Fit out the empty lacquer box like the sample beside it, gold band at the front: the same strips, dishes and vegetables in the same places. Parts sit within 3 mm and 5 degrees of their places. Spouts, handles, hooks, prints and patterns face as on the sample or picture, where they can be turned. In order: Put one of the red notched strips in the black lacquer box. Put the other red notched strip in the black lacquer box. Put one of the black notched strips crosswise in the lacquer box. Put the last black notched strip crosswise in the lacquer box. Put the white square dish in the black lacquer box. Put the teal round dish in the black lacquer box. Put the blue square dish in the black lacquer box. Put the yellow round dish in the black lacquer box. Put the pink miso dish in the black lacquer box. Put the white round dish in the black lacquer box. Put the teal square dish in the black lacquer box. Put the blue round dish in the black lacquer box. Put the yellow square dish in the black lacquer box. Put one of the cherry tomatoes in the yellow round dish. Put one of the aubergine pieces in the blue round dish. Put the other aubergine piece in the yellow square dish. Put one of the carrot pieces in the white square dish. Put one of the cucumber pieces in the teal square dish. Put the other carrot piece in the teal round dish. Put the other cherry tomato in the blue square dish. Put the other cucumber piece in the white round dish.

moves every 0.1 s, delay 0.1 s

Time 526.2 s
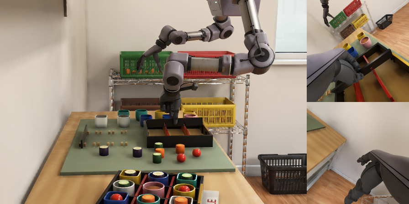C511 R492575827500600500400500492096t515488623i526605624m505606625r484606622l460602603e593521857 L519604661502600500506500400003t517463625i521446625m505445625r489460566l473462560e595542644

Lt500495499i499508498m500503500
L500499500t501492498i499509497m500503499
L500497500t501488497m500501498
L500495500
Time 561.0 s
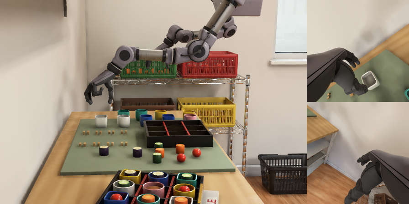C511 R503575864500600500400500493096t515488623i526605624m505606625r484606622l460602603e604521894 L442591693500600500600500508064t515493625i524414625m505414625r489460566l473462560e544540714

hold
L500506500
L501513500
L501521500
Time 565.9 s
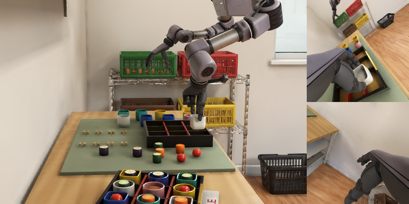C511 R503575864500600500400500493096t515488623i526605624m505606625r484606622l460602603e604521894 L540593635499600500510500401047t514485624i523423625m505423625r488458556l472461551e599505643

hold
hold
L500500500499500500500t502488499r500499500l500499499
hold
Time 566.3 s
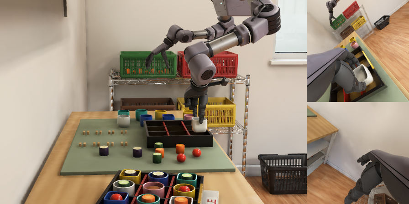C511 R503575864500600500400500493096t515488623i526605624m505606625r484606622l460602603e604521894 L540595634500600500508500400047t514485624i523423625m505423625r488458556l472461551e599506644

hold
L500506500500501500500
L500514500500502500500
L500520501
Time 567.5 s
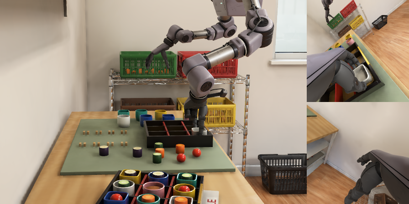C511 R503575864500600500400500493096t515488623i526605624m505606625r484606622l460602603e604521894 L540605635501600500506500400047t515485625i523423625m505423625r488457556l472460551e595518650

Lt500501500i500499500m500499500
hold
Lt500501500i500499500m500499500
Li500498500m500499500
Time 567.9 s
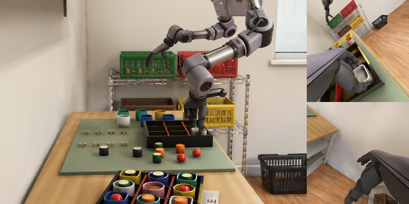C511 R503575864500600500400500493096t515488623i526605624m505606625r484606622l460602603e604521894 L540605634501600500506500400051t515487625i523422625m505422625r488457556l472460551e595518650

Lt500505500i500495500m500495500
L500498500t500507500i501493500m500492500r500502504l500501504
L500489500500499500500t500505500r500503507l501503505
L499479502500497500500t500502500l501502506
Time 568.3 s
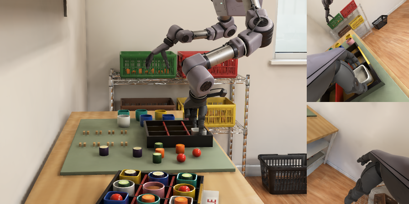C511 R503575864500600500400500493096t515488623i526605624m505606625r484606622l460602603e604521894 L540604634501600500506500400062t515493625i524415626m505415625r488458558l472461553e596516649

L491476514500495500500m500499500r500501505l500501505
L481481530500493500500t500499500r500500504
L473490543501492501500l500500502
L471496547500492501500
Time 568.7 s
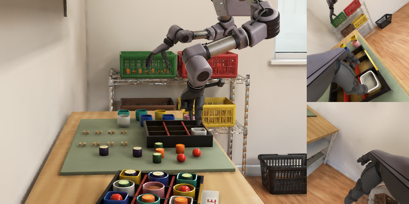C511 R503575864500600500400500493096t515488623i526605624m505606625r484606622l460602603e604521894 L535595643501600499514499401064t515493625i524414626m505414625r489460565l473462559e600510646

L470500549500492500500
L469500549501493500500
L469500548501493501500
L469500549500492501500
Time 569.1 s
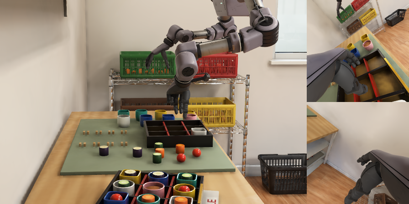C511 R503575864500600500400500493096t515488623i526605624m505606625r484606622l460602603e605521894 L522595663501600500525500403064t515493625i524414626m505414625r489460566l473462559e599522654

L470501550500492500500
L470500550500493500500
L469500549500493501500
L470500548500493501500
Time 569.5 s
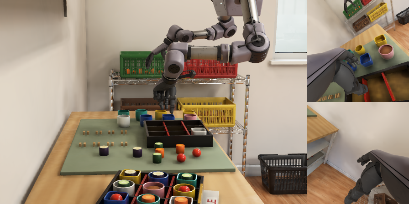C511 R503575864500600500400500493096t515488623i526605624m505606625r484606622l460602603e605521894 L509595683500600500535500406064t515493625i524414626m505414625r489460566l473462559e593539673

L469500549500492500500
L469500549500492500500
L469500549500493500500
L471501548500493500500
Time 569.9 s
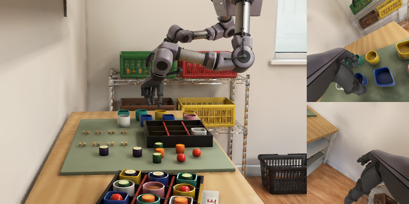C511 R503575864500600500400500493096t515488623i526605624m505606625r484606622l460602603e605521894 L496595703500600500546500411064t515493625i524414626m505414625r489460566l473462559e582550697

L472505546500493500500
L475511542500493500500
L484517526499494501500
L493519512499496501500
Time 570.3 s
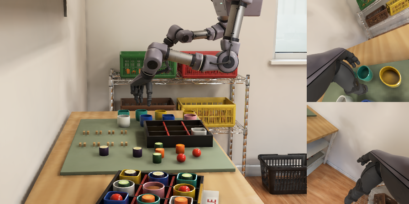C511 R503575864500600500400500493096t515488623i526605624m505606625r484606622l460602603e605521894 L485598721501600500554500416064t515493625i524414626m505414625r489460566l473462559e573551717

L499514502
hold
hold
hold
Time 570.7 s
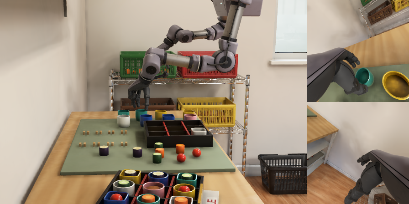C511 R503575864500600500400500493096t515488623i526605624m505606625r484606622l460602603e604521894 L484603723500600500556500417064t515493625i524414626m505414625r489460566l473462559e573551718

L501506499t500499500i500501500m500502500
L501511499501499500500t500496500i500504500m500505500
L501512499t500492500i499508500m500508500
L500508500500500500500t500490500i499510500m500510500
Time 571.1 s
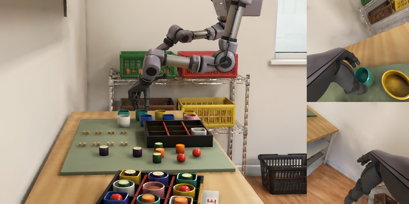C511 R503575864500600500400500493096t515488623i526605624m505606625r484606622l460602603e604521894 L484606722500600500557500418059t515490625i524416626m505417625r489460566l473462559e573551718

Lt500491500i500504500m500505500
Lt500501500m500501500
Lt500496499i500502499m500501499r500500499
Lt500492499i500505499m500504499r500500497l500500498
Lt501488498i500506499m500506498
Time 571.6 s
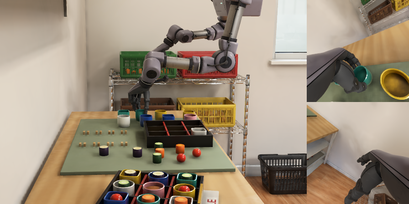C511 R503575864500600500400500493096t515488623i526605624m505606625r484606622l460602603e604521894 L484607723500600500557500418048t515486624i523422625m505422625r489460565l473462559e573551718

L500499500t501489499m500505499r500500497l500500497
L500490500t501488499i500507500m500506499r500500497
L500478498500499500500l500500498
L503466491500498500500r500500497l500500498
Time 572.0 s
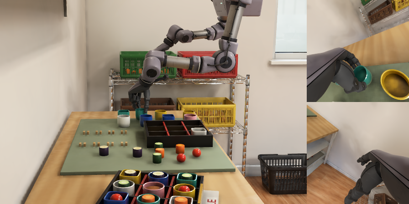C511 R503575864500600500400500493096t515488623i526605624m505606625r484606622l460602603e604521894 L484603722500600500557500418047t515485624i523423626m505423625r489460561l473462556e574551718

L507461481500497500500m500506499l500500498
L513470468500497500500r500499497l500499498
L517484457500496500500
L520494450500496499500r500499498l500499498
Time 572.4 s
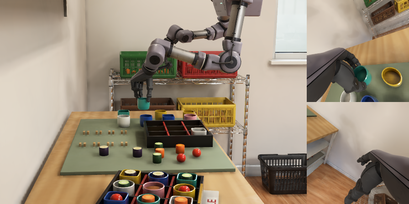C511 R503575864500600500400500493096t515488623i526605624m505606625r484606622l460602603e604520894 L489591710499600500561500421047t515485625i523423626m505423625r488459558l473462553e580551705

L520498449500496500500
L520500449500496500500
L521501449500496500500r500499499l500499499
L521500448500497500500
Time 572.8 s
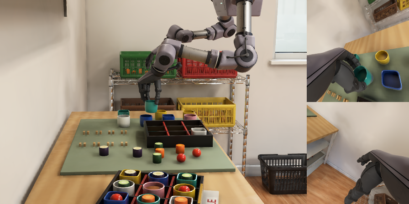C511 R503575864500600500400500493096t515488623i526605624m505606625r484606622l460602603e604520894 L498590690500600500565500424047t515485625i523423626m505423625r488458557l472461552e591543679

L521499448500497500500
L521500449500496500500
L520500450500496500500
L520500450500496500500
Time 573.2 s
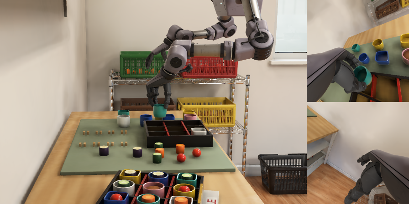C511 R503575864500600500400500493096t515488623i526605624m505606625r484606622l460602603e604520894 L507591669500600500569500428047t515485625i523423626m505423625r488457556l472460551e600526658

L521499448500496500500
L521500448500496500500
L520500450500497500500
L519502451500497500500
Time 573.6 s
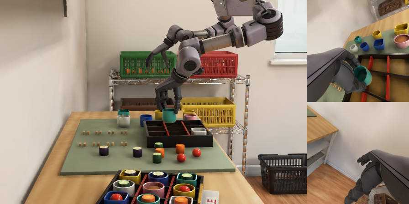C511 R503575864500600500400500493096t515488623i526605624m505606625r484606622l460602603e604520894 L515591648500600500573500431047t515485625i523423626m505423625r488457556l472460551e602507644

L518505454500496500500
L513510468500496500500
L508512483
L504509494500499499500
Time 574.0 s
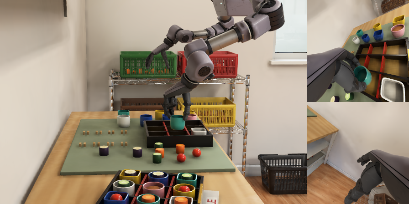C511 R503575864500600500400500493096t515488623i526605624m505606625r484606622l460602603e604520894 L521594633499600500576500435047t515485625i523423626m505423625r488457556l472460551e601504643

hold
L500500499
hold
L499501500
L499506500
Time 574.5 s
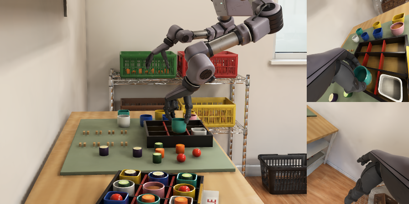C511 R503575864500600500400500493096t515488623i526605624m505606625r484606622l460602603e604521894 L521595633500600500576500435047t515485625i523423626m505423625r488457556l472460551e601505643

L499513500
L500519501
L500521501
L500517500
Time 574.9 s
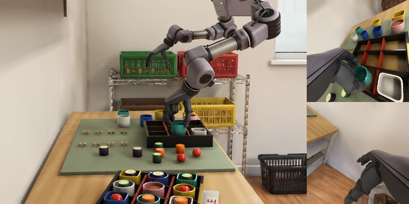C511 R503575864500600500400500493096t515488623i526605624m505606625r484606622l460602603e604521894 L521601633500600500576500435047t515485625i523423626m505423625r488457556l472460551e599514648

L500511500500500500500
hold
hold
L500500500
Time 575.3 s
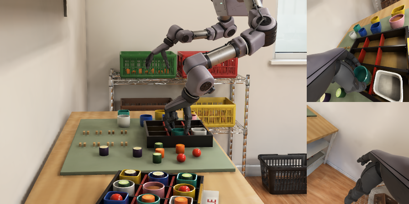C511 R503575864500600500400500493096t515488623i526605624m505606625r484606622l460602603e604521894 L521605633500600500576500435047t515485625i523423626m505423625r488457556l472460551e598516650

hold
Lt501491499i500504499m500504499
Lt500497500i500501500m500501500
Lt500501500i500499500m500499500
L500499500
Lt500501500i500499500m500499500
Li500499500m500499500
Lt500503500i500497500m500497500
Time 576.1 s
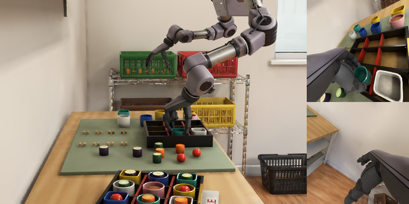C511 R503575864500600500400500493096t515488623i526605624m505606625r484606622l460602603e604521894 L521605633500600500576500435052t515488625i523421626m505421626r488457556l472460551e598516650

Lt500506500i501493500m500494500r500501503l500501502
L500498500i501493500m500493500r500502506l500501504
L500489500500498500500t500503500r500502506l500501505
L499480502500495500500r500501506l500501505
L498477515500490500500l500501504
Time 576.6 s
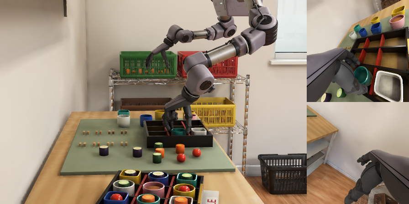C511 R503575864500600500400500493096t515488623i526605624m505606625r484606622l460602603e604520894 L521602633500600500577500437064t515493625i524414626m505414626r489460562l473462556e600511647

L497481532500486500500r500500503
L496490548500484500500l500500502
L495497556501483501500l500500501
L494500559501483501500
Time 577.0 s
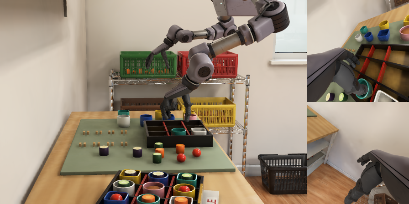C511 R503575864500600500400500493096t515488623i526605624m505606625r484606622l460602603e604521894 L519595647501600499588499453064t515493625i524414626m505414626r489460566l473462559e610507646

L494500558500483501500
L493500556500482501500
L493500556500482500500
L493500556500483500500
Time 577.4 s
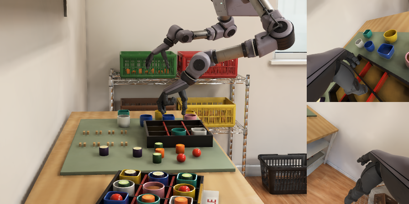C511 R503575864500600500400500493096t515488623i526605624m505606625r484606622l460602603e605521894 L517595671500600501597500476064t515493625i524414626m505414626r489460566l473462559e619530669

L493500555499483500500
L494506552499483500500
L495512548500484500500
L497517531500489500500
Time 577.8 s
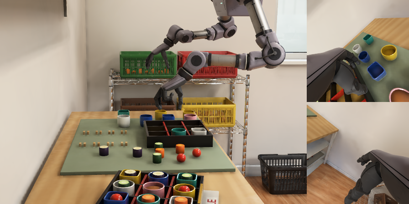C511 R503575865500600500400500493096t515488623i526605624m505606625r484606622l460602603e605521894 L514597693500600500600500501064t515493625i524414626m505414626r489460566l473462559e618547709

L499519514500493500500
L500513503499497500500
L500505500
L500501500500500500500
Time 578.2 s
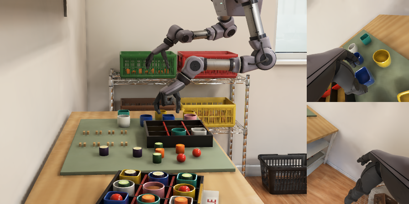C511 R503575864500600500400500493096t515488623i526605624m505606625r484606622l460602603e604521894 L513603699500600500599500510064t515493625i524414626m505414626r489460566l473462559e616549719

hold
L500501500t500499500m500502500
L500506499500501500500t500496500i500504500m500505500
L500511499500502500500t500492500i499507500m500509500
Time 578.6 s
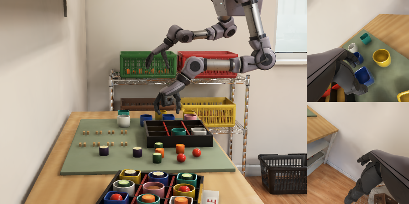C511 R503575864500600500400500493096t515488623i526605624m505606625r484606622l460602603e604521894 L513603699500600500600500510063t515493625i524414626m505415626r489460566l473462559e616549718

L500511499t500490500i499510500m500510500
L500508500t500490500i499506500m500505500
L500504500t500502500i500505500m500500499
Lt501499499i500502499m500502499
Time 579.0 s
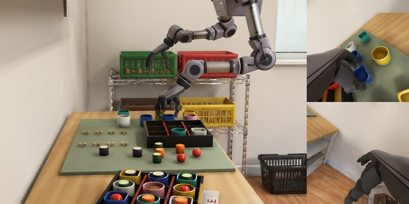C511 R503575864500600500400500493096t515488623i526605624m505606625r484606622l460602603e604521894 L513607699500600500600500508049t514486625i523422626m505422626r489460566l473462559e616549718

Lt501494499i500504499m500505499r500500499l500500498
Lt501488498i500505499m500506499r500500497
Lt501488499l500500497
L500498500t501487499i500506500m500506499r500500497
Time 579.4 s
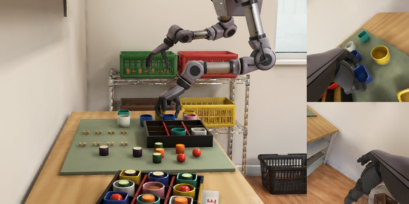C511 R503575864500600500400500493096t515488623i526605624m505606625r484606622l460602603e604521894 L513607699500600500600500508048t515486624i523423625m505424625r489460564l473462558e616549718

L500489500r500500497l500500498
L500477498t500488499l500500498
L498465488r500500497l500500498
L495459476
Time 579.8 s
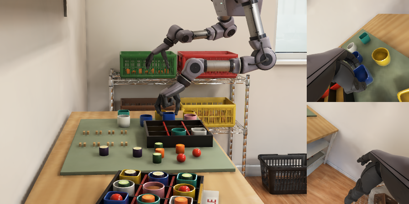C511 R503575864500600500400500493096t515488623i526605624m505606625r484606622l460602603e604520894 L513601698500600500600500508047t515486624i523423626m505423625r489460560l473462555e617548715

L492468460r500499497l500499498
L491483449
L491495443
L490498443r500499499l500499498
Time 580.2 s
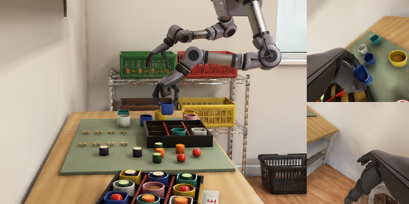C511 R503575864500600500400500493096t515488623i526605624m505606625r484606622l460602603e604520894 L511590681500600500600500508047t514486624i523423626m505423625r488459557l473461553e615541685

L490499442
L490499443
L490500443
L490500443
